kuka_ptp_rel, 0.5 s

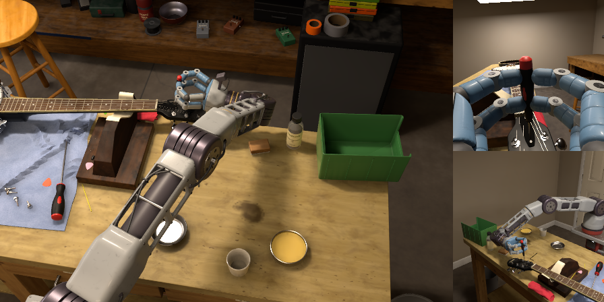R joints 18 76 49 -90 -110 150, 976 11 179, 2 98 19, 100 -1 -4, 9, tips 18 -13 130, 18 11 130, -18 9 131, -18 -11 131. Torso joints 466. Base. Camera 4 -371 1194, 60 15 -79, 21 -98 -2

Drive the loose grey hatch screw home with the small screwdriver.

PTP_REL {A1 -0.08, A2 0.50, A3 -0.22, A4 -0.06, A5 0.07, A6 -0.29}
GRIP(0.0)
